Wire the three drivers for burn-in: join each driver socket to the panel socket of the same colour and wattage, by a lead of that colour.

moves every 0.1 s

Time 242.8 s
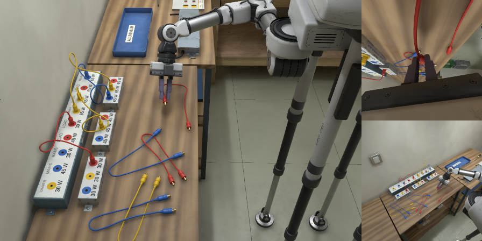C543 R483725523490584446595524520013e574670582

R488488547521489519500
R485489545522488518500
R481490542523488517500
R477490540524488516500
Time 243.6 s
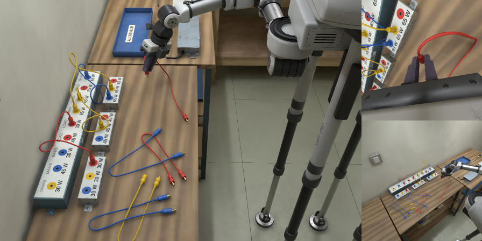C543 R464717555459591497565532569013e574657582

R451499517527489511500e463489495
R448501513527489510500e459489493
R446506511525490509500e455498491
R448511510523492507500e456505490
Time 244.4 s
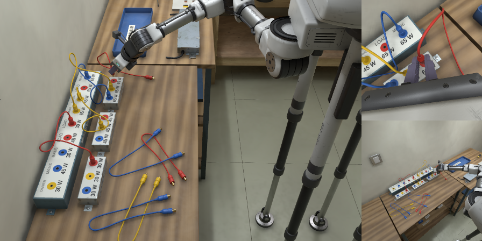C543 R431725563442576530545500589013e547659576

R500501500
R500500500
hold
hold
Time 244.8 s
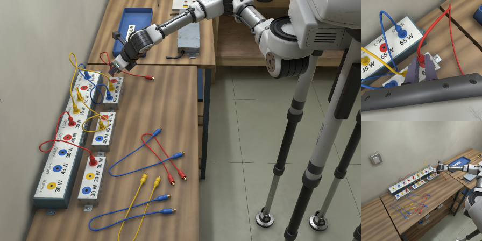C543 R431725564441575530546500589013e547659577

hold
hold
hold
hold
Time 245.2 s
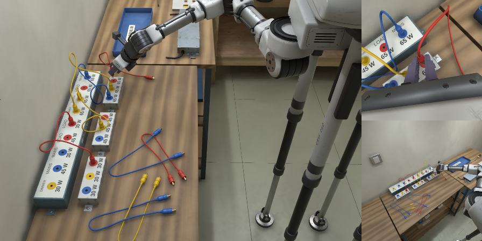C543 R431725563442575530546500589013e547659576

hold
hold
hold
hold
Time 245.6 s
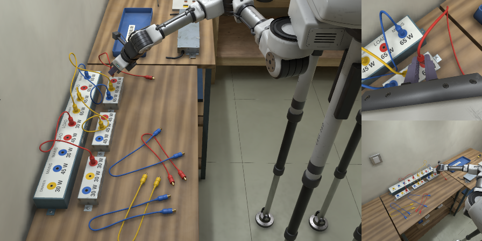C543 R431725563442575530546500589013e547659576

R500505500
R501510501
R501512501
R500509501
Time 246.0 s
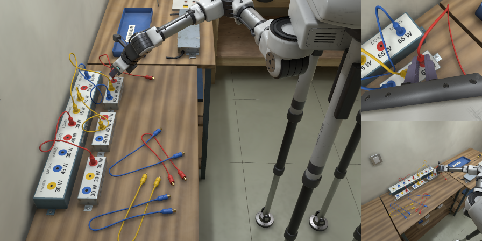C543 R431728564442575530546500589013e547661577

R500507500
R500506500
R500506500
R500505500
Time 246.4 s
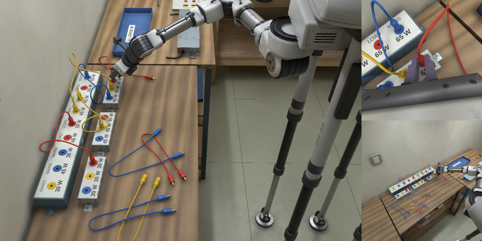C543 R431730564441575530546500589013e547663577

R500505500
hold
hold
hold
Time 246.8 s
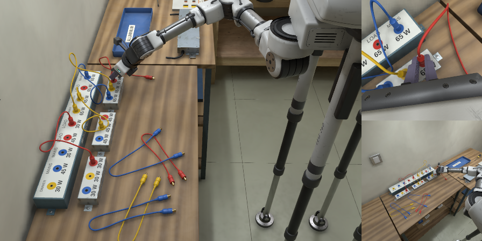C543 R431731564441575530546500589013e547663577

R500506500e498498499
R500509500e497502499
R500512500e497505499
R500514500
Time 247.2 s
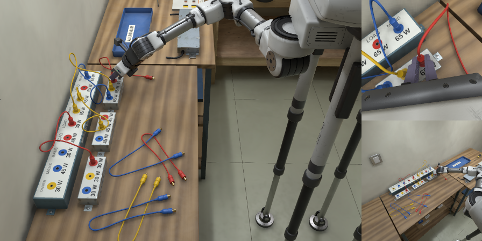C543 R431731564440574531546500589013e546663577

R500517500
R500518501
R500518501
R500521501
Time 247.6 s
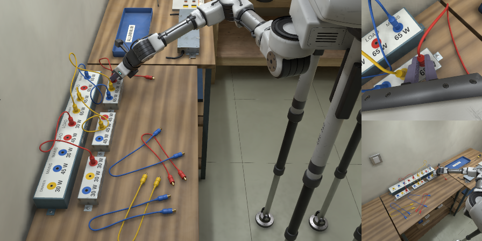C543 R431732564439573531545500589013e547665577

hold
R499520500498500496500
R499515501
R499509501
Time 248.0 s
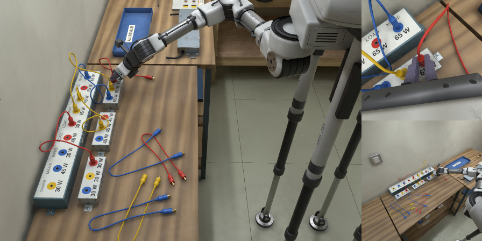C543 R431732564439573531545500589013e547665577

R499503501
R499499501
hold
hold
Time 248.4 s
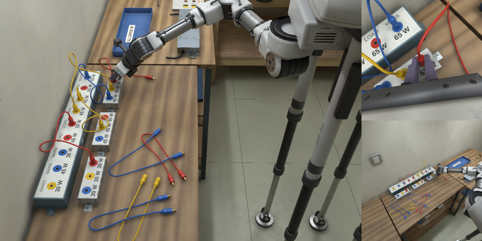C543 R431732564442576530545500589013e546664577

hold
R500499500500500500515e498494499
Re498495499
hold
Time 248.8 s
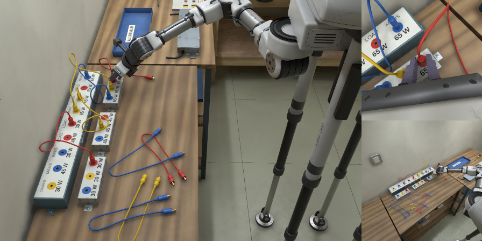C543 R431732564442576530545500589027e546663576

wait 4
R500500500
hold
hold
R508489496
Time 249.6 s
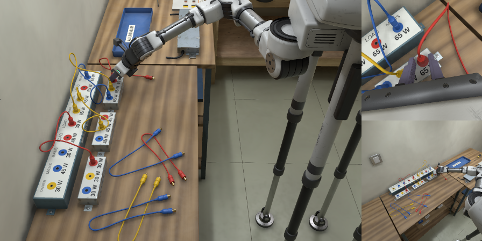C543 R431732564442576530545500589028e546663576

R517477492
R526464489
R530460490500500498500e523470504
R528463498500498488500e514458498
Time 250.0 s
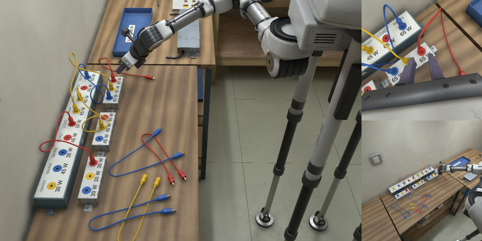C543 R440720560442576530545499589028e554655578

R523470507499496477500
R517481516498494470500
R514490520497492468500
R513500522496491467500
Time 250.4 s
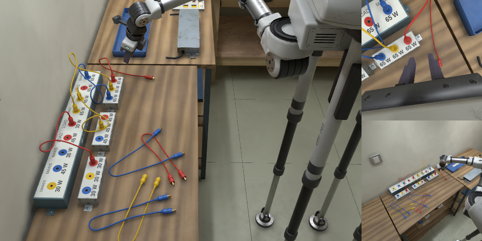C543 R448711565471592525536486592028e551642575

R513506520495491468500
R512514516494492468500e460511485
R511518513494492469500e456516482
R510520511493491469500e453522478
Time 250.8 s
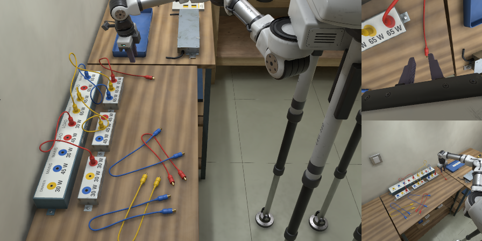C543 R454716572516598514515483597028e535646569

R510522510492491469500e452527473
R510523509491492470500
R509524508491493471500
R507526509492495477500
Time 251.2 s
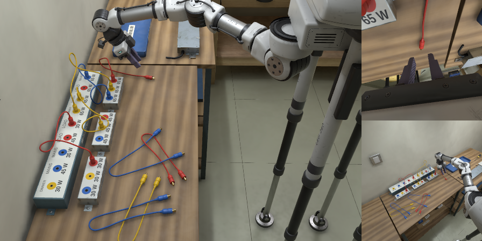C543 R458726576553584505499495600028e516659557

R505528509494496483500
R505523508497497489500
R503512504499498494500
R501503503
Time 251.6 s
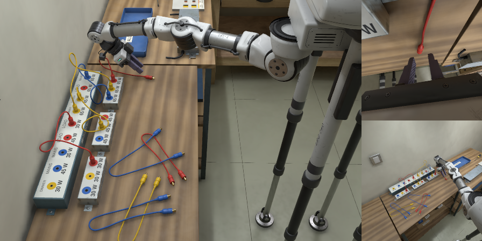C543 R459733578564577502496501600028e504673543

hold
hold
hold
hold
R508508499500502500500
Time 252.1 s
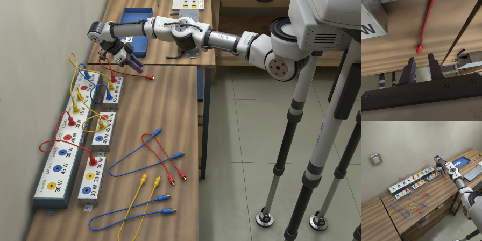C543 R459733578564577503496500600028e504673543

R516516498500505500500
R518520499
R512519498e512502514
R507517498500501500500e504503505
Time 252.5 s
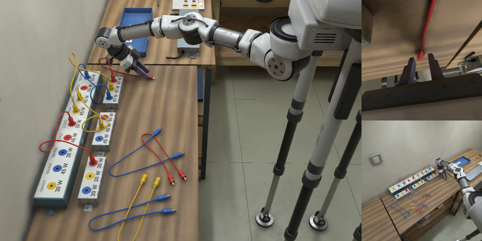C543 R465741577564577500500500600028e511673552

R503514499
R501508500
R500503500
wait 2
R500502500500500500472
hold
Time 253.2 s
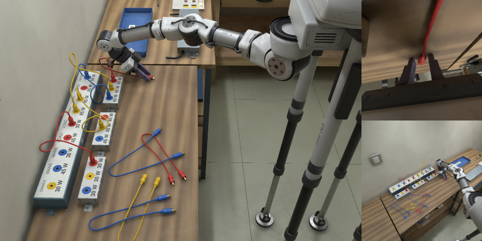C543 R466744577564577499501500600028e511675551

hold
hold
hold
hold
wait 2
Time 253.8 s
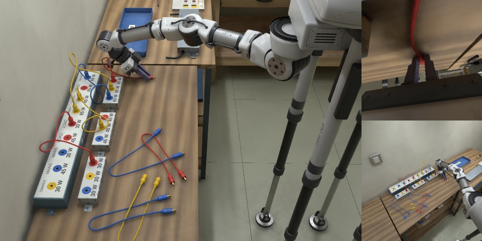C543 R466744577564576499501500600014e510675551

R497490500
R492476497500500501500
R486462493498499506500
R482457490496498513500
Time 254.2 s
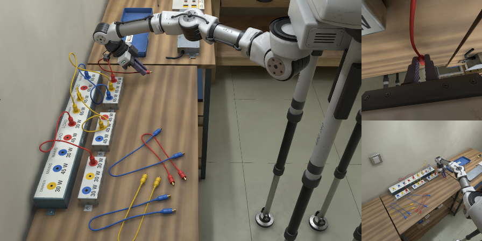C543 R462733575560580499500502600014e511670552

R476453489493498521500e522460523
R472452487492497526500e527460524
R470453485491496528500e531464522
R470456485492496529500
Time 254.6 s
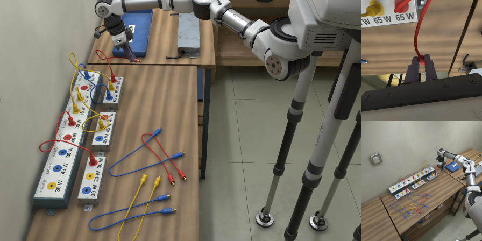C543 R451714570529595492492510599013e521654561

R467462484492496530500
R463467483493495530500
R459474480493495530500
R456481478494495530500e515503510
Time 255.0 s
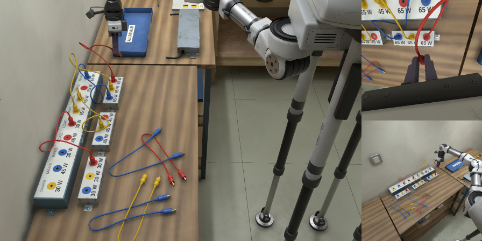C543 R435701562489598484481513597013e531650567

R453489476495496530500
R450496474496496531500
R449508474496496531500
R452520475497496531500e503538506
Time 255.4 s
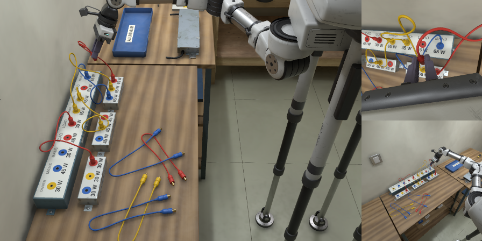C543 R416701552451584478470508595013e534657570

R461532479498497528500
R472541485498498524500
R482544490499499516500e504541500
R489540494500499508500e500528497
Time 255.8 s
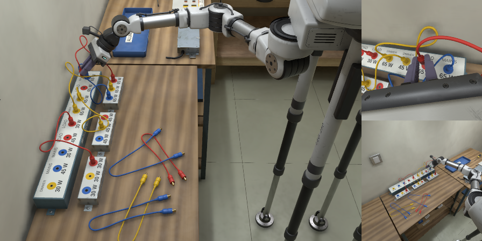C543 R405716547430567475467500594013e536674571

R495524496
R499511499500500500500
hold
hold
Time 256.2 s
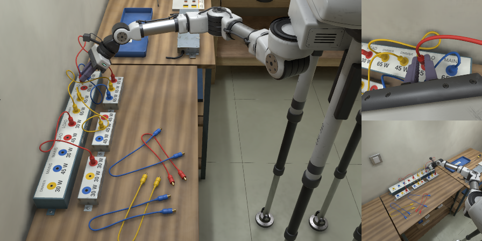C543 R404720547429566475466500594013e535678571

hold
hold
R500505502
R501510503499500499500
R501512503
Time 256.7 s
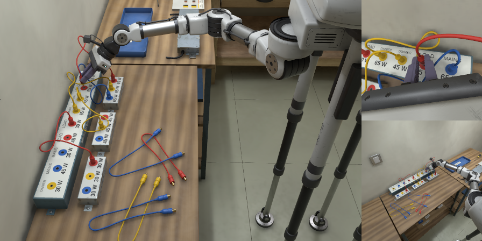C543 R404722547430566474466501594013e535679570

R500509501
R500507500
R500507500
R500506500
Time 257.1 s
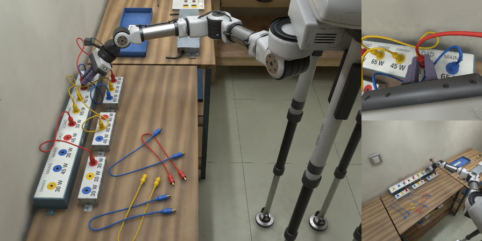C543 R404725547430566474466501594013e535681570

R500505500
R500504500
hold
hold
R500506500
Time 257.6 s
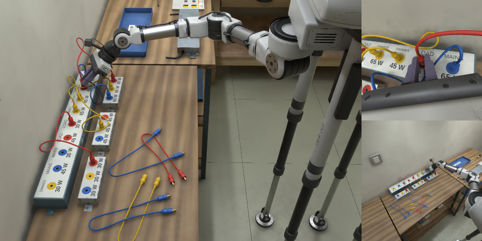C543 R404726547430566474466501594013e535682570

R500509500
R500511500
R500513500
R500514500
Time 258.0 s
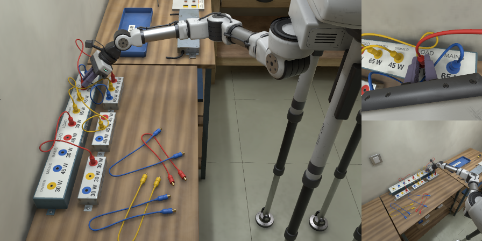C543 R404727547429565474466501594013e536683570

R500515500
R500518500
R499521500e497503497
hold
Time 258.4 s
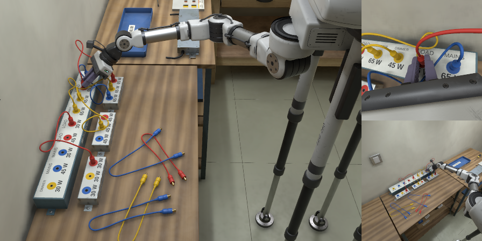C543 R405727548428564474466500594013e536684570

hold
R499515500
R499509500
R499504500
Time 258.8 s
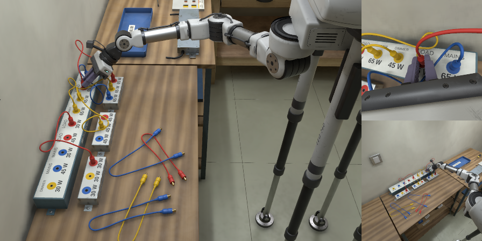C543 R405727547428564474466500594013e536684570

R499500500
R499499500
hold
hold
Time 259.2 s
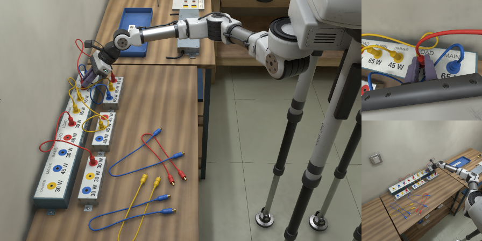C543 R404727547430567474466501594013e535682570

hold
R500499500500500500515
hold
hold
hold
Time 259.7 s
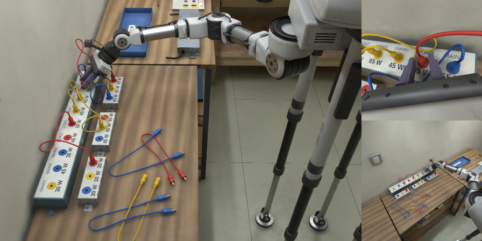C543 R404727547430567474466501594028e535682570

hold
hold
hold
hold
hold
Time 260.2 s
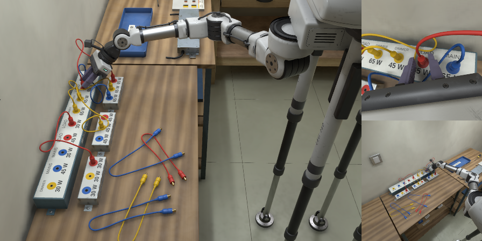C543 R404727547430567474466501594028e535682570

R509491504
R520481508e520488513
R530471513e531482518
R535467513e536481518
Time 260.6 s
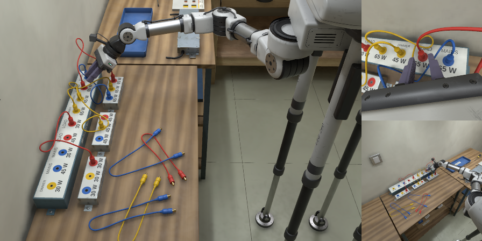C543 R411721550430567474466501594028e542678574

R539461516e540482517
R543458517e544481516
R545456518499500500500e545482513
R545456515500500500500e544481511
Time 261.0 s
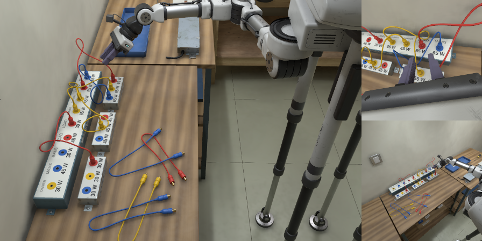C543 R428705556430567475467501594028e559671580

R540457505503499499500e537475507
R535465490506498496500e525469503
R524479468511496494500e508460499
R517501449515495492500e489458494
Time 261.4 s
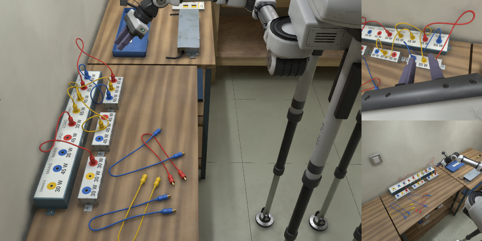C543 R442691555432570478466496594028e570658582

R511510439518494490500e474456490
R511513439520494489500e463454484
R513514440521493487500
R513515440521492486500e445474476
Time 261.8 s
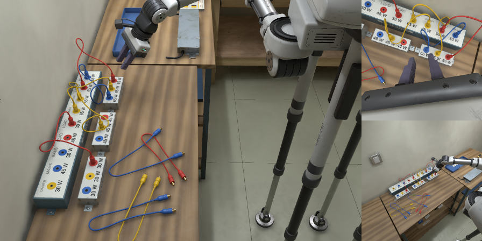C543 R446695531444583493456478587028e557640576

R513514440522491485500e436492473
R513514440522491484500e431496466
R513513440522491483500e428501458
R513512440521491482500e429500448
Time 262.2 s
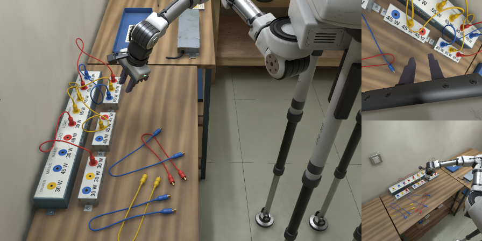C543 R452701504465592517438464570028e530637563

R513513440520490481500e433498438
R514512441520490480500e439495428
R514511440519491480500e446499423
R514511440518491480500e454501417
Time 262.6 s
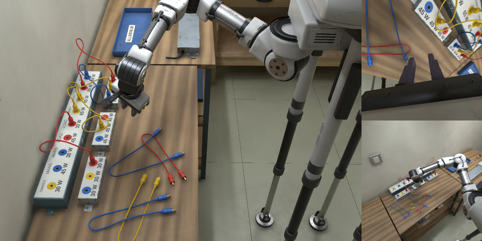C543 R457706480487591539421467551028e505637536

R513511439517491479500e462508416
R513511439516492480500e470514415
R513517441514493481500e479516414
R512524445513494482500e489514414
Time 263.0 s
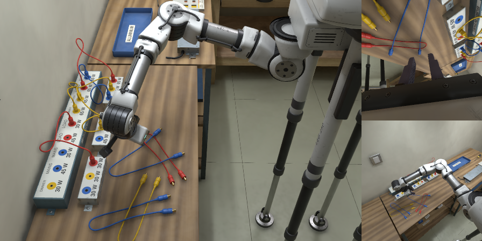C543 R462711456507581558408482536028e492641502

R510534453511495483500e496520421
R508541462509495485500e499532434
R506545473506496489500e500539453
R504540482504498494500e501536468
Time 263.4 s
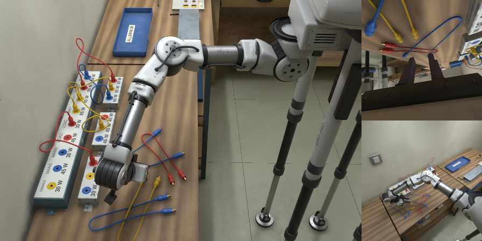C543 R465727439519570569404498529028e490653474

R502525491501499498500e501520485
hold
R500500499499500500500
hold
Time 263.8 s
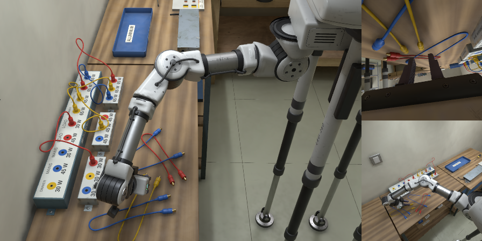C543 R466733437520568570404500528028e491658470

hold
R502508508500502500500
R504517515500504500500
R504521516
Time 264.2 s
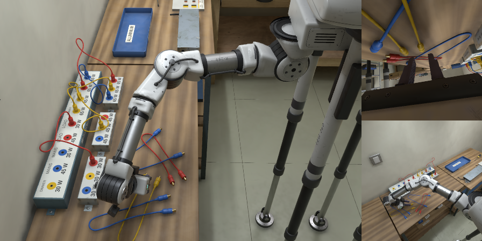C543 R467736440522568569405500531028e490660473

R503520511500502500500
R501516506
R501514504
R500508502
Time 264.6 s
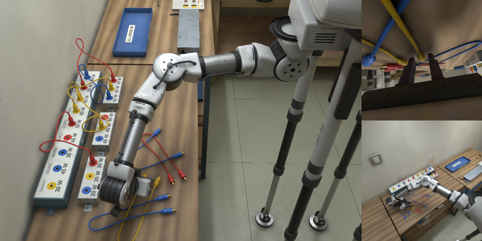C543 R467743443524568569405500532028e489664475

hold
hold
R500502500500500500472
hold
hold
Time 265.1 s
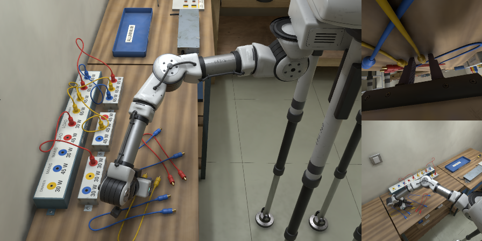C543 R467743443524568569405500532022e489664475

hold
hold
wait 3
R500489500e500489500
R500476500499500501500
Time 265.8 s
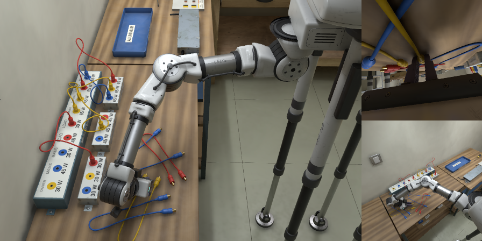C543 R467743443524568569405500532013e489663475

R499462500498502506500
R499455500496504511500
R497448498494506517500e505452523
R496444498492508522500e509445525
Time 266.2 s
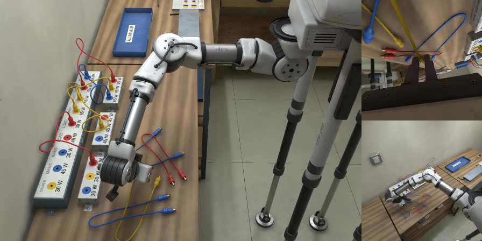C543 R467725443516575565408488537013e490648482

R497442499490511525500e514443529
R497444502488512526500e517447534
R499448505487512525500e515463543
R500451509486512525500e512480551
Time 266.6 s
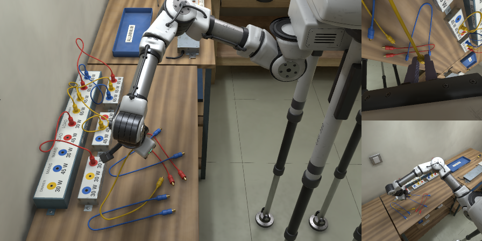C543 R466703443496586551423464554013e496628495

R502454514485513524500e509495557
R502456518484513523500e510502557
R504457522483513522500e516499556
R505459525482513522500e519502556
